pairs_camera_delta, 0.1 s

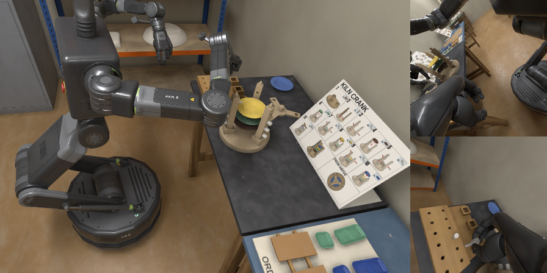R 90 -276 1235, -11 68 73, 66 -50 57, 8, tips 15 34 124, 24 57 125, 6 57 125, -10 41 58, -21 40 52. L -216 -360 1334, -10 68 73, -40 -70 60, 21, tips 15 -29 125, 24 -65 125, 7 -65 125, -10 -40 66, -21 -39 59. Base. Camera 1669, 11 -68 -73

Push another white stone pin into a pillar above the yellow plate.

R: position x=+0 y=-2 z=-2 rotation rx=+0.0 ry=+0.0 rz=-0.1 grip=-8 thumb thumb_x=+1 thumb_y=+8 thumb_z=-3 index index_x=-1 index_y=-5 index_z=-1 middle middle_x=+0 middle_y=-3 middle_z=-2 ring ring_x=+0 ring_y=+1 ring_z=-2 little little_x=+0 little_y=+0 little_z=+0 | L: position x=+0 y=+0 z=+0 grip=+1 thumb thumb_x=+0 thumb_y=+0 thumb_z=+0 index index_x=+0 index_y=+0 index_z=+0 middle middle_x=+0 middle_y=+0 middle_z=+0 ring ring_x=+0 ring_y=+0 ring_z=+0 little little_x=+0 little_y=+0 little_z=-1 | base forward=+0 left=+0 turn_left=+0.0
